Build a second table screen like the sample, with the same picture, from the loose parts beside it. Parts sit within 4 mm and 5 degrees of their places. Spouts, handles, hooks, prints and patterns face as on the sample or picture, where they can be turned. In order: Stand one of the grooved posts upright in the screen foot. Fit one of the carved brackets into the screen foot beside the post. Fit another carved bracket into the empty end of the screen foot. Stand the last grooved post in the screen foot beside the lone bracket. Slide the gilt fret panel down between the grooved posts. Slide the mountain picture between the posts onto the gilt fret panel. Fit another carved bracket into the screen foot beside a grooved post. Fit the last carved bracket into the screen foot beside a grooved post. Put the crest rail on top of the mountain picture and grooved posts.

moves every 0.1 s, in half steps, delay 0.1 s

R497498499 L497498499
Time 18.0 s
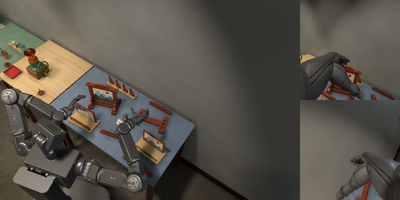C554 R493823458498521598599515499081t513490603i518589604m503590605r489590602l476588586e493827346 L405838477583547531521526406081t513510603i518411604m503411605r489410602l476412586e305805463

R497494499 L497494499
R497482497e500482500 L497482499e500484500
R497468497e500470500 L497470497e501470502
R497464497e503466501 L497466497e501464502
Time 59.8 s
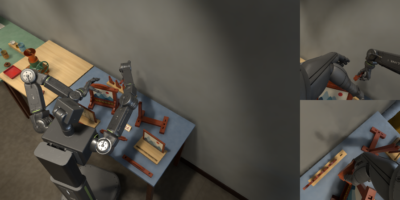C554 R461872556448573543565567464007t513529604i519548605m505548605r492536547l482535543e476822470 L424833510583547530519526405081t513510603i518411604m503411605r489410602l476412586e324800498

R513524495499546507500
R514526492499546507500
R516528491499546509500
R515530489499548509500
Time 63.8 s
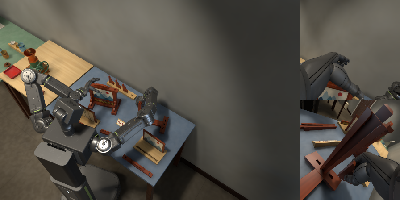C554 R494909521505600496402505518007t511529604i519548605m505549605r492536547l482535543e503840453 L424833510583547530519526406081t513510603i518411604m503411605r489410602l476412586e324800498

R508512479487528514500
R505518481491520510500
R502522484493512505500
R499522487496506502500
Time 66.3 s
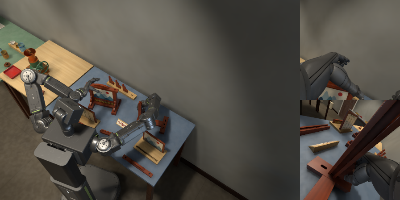C554 R495917517496599490405499532007t512529604i519548605m505548605r492536547l482535543e506845450 L424833510583547530519526406081t513510603i518411604m503411605r489410602l476412586e324800498

hold
R499506498501500502500t505530486i497484493m499487493
R499510498t507540475i496478488m499481488
R501516497503500501500
R500520496503500501500i501478489m500480488
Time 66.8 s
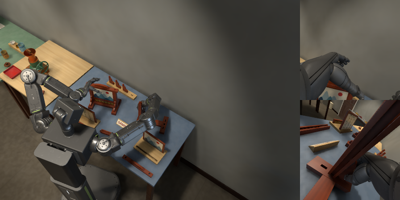C554 R495918517495599491405499532005t512530604i517548605m504548605r492536547l482535543e506846450 L424833510583547530519526406081t513510603i518411604m503411605r489410602l476412586e324800498

R500524496503500503500i497477488
R500524496503498503500i496477487
R502526495503498503500
R502528495503498501500
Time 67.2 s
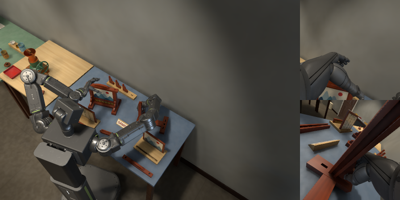C554 R495920517494600493405497532005t513530604i519548605m505548605r492536547l482535543e506848450 L424833510583547530519526406081t513510603i518411604m503411605r489410602l476412586e324800498

hold
R500522496t506539474i496479489
R501520497500500500500
R501516497
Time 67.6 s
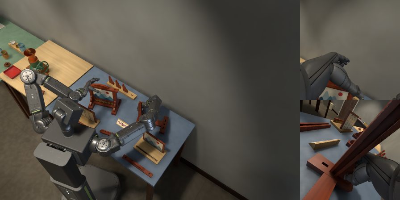C554 R495920517493600494405496531005t513530604i520547605m505548604r492536547l482535543e506848450 L424833510583547530519526406081t513510603i518411604m503411605r489410602l476412586e325800498

R500508496
R500502496
R500502496
hold
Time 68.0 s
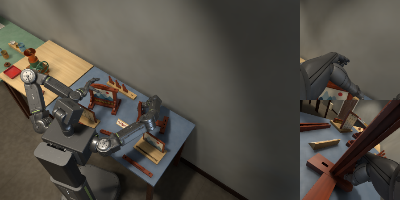C554 R495920517493600494405496531005t513530604i520547605m505548604r492536547l482535543e507848449 L424833510583547530519526405081t513510603i518411604m503411605r489410602l476412586e324800498

hold
R500502496t504532484i496484493m499485492
Rt501512496i499494498m500495498
R501500497t500499500i501500500m499500500
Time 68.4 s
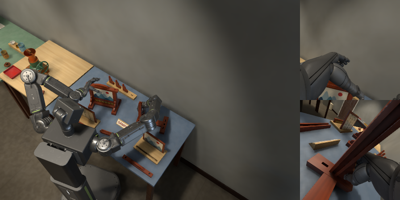C554 R495920517493600494405495531006t513529604i517548605m507548605r492536547l482535543e507848449 L424833510583547530519526406081t513510603i518411604m503411605r489410602l476412586e324800498

R499498498t500499500i502501500m499501500
Rt500498500i501501500m499501500
Rt500498499i500502499m499502499
R498494496t500495500i501505500m499505500r500499501l500500501
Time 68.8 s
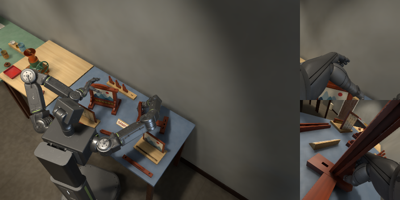C554 R495920517493600494405496531011t513527604i520550605m505551605r492536547l482535543e507848449 L424833510583547530519526406081t513510603i518411604m503411605r489410602l476412586e324800498

R499486498t500490500i500512499m500513500r500500503l501498502
R499472498i500510500m501510500r500499503l500499503
R497458499t500495500m501506500r500498504l501498504
R496440502501500502500r500498505l500499505
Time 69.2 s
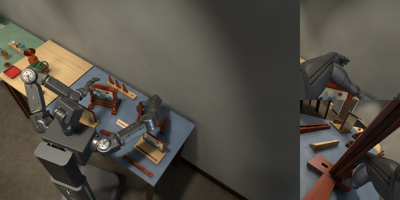C554 R495916517493600494405496531031t513518604i520561605m505561605r492535550l482533546e507845448 L424833510583547530519526406081t513510603i518411604m503411605r489410602l476412586e324800498

R492424506503498503500r500499504
R482410514507498506500
R470402521509498511500r500500502
R459396531513498516500
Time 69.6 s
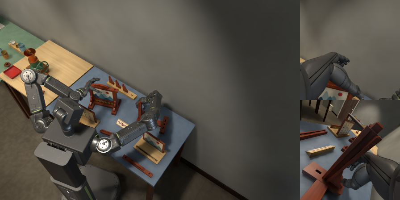C554 R493903519491600497405492530031t513518604i520561605m505561605r492534555l482532549e508840446 L424833510583547530519526406081t513510603i518411604m503411605r489410602l476412586e324800498

R450392536517498519500l500500501
R444388543518498521500
R443388544518498523500
R441388545518496523500
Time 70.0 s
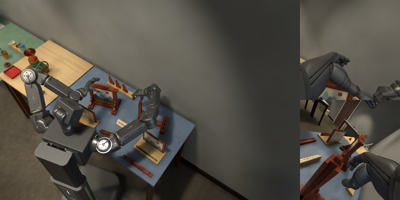C554 R484884527479598506406478528031t513518604i520561605m505561605r492534556l482532550e506835448 L424833510583547530519526406081t513510603i518411604m503411605r489410602l476412586e324800498

R442392542518496523500
R444404532512498523500
R447420518506498524500
R452446499493496525500
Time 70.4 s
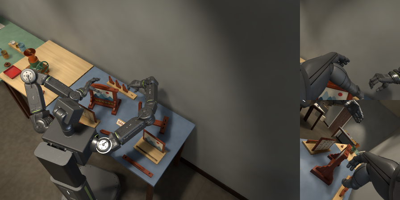C554 R475867533466593513410464524031t513518604i520561605m505561605r492534556l482532550e504832451 L424833510583547530519526406081t513510603i518411604m503411605r489410602l476412586e324800498

R454468483483494527500
R458486468472494527500
R459498459469494529500
R460504452464494528500
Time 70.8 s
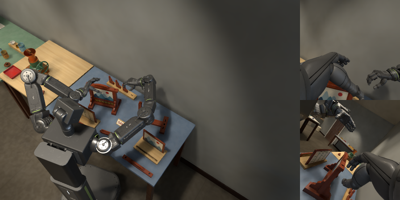C554 R467863529452588501415454526031t513518604i520561605m505561605r492534556l482532550e503833452 L424833510583547530519526406081t513510603i518411604m503411605r489410602l476412586e324800498

R460508447464494528500
R462512442463496526500
R467516433464500524500e524510470
R473524420462506518500e536508446
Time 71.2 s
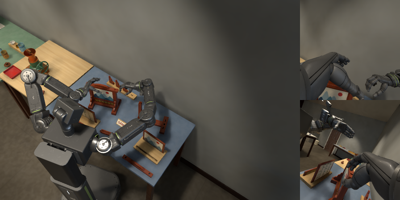C554 R460865519439577482423447535031t513518604i520561605m505561605r492534556l482532550e507836448 L424833510583547530519526405081t513510603i518411604m503411605r489410602l476412586e324800498

R480530406462512512500e544506429
R485538393461518506500e550508407
R490542385464524502500e549504390
R494544389467524499500e542510393
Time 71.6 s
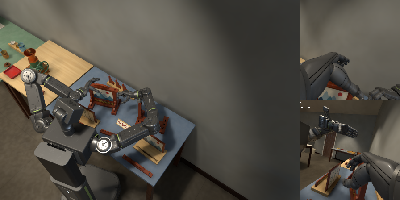C554 R457871502433569472430453553031t513518604i520561605m505561605r492534556l482532550e515837433 L424833510583547530519526405081t513510603i518411604m503411605r489410602l476412586e324800498

R495540400471522499500e531508400
R496530424478516499500e521510422
R496520445484512498500
hold
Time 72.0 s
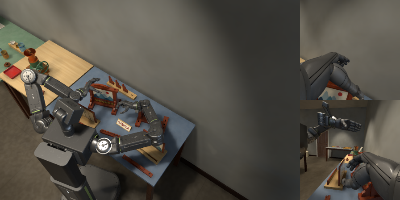C554 R456877488430565470436462567031t513518604i520561605m505561605r492534556l482532550e519839418 L424833510583547530519526406081t513510603i518411604m503411605r489410602l476412586e324800498

R498504486496502500500
hold
hold
hold
